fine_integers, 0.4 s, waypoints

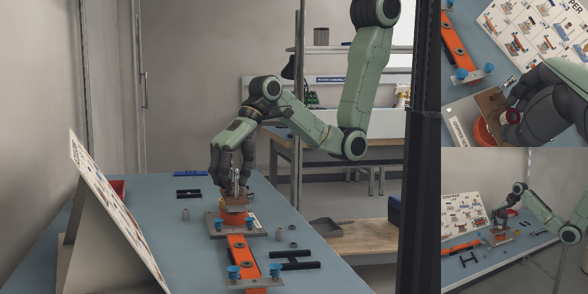R 486 306 117, 0 0 -100, 74 67 0, 31, tips 20 31 148, 30 82 150, 8 82 149, -14 48 80. Base. Camera 425 1383 389, 9 -98 -17, -100 -9 -1
48625,30627,11697,12696,28731,-72,3119,1959,3141,14847,3033,8155,14966,786,8186,14948,-1361,4837,8006,0,0,0

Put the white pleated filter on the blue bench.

48723,30660,11121,12721,28710,2,2010,1969,3717,14851,3034,7494,14970,780,7523,14952,-1360,4778,7934,4,0,0
